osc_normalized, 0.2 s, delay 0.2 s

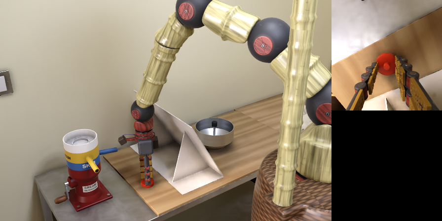R 540 322 827, 0 0 -100, 95 -30 0, 36. Camera -569 737 1656, 82 -37 -43, -43 -90 -3

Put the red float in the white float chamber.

[0.000, 0.000, 0.002, 0.000, 0.000, 0.000, 0.87]
